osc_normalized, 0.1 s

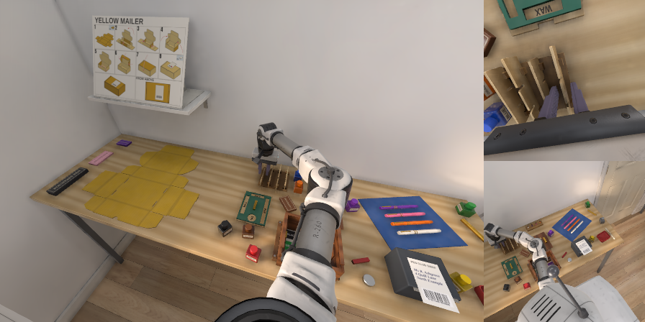R 888 113 36, 0 -1 -100, 0 100 -1, 25. Base. Camera 251 25 654, 72 22 -65, 30 -96 0

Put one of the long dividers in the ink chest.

[0.000, 0.000, 0.000, 0.000, 0.000, 0.000, 0.55, 0.000, 0.000, 0.000]
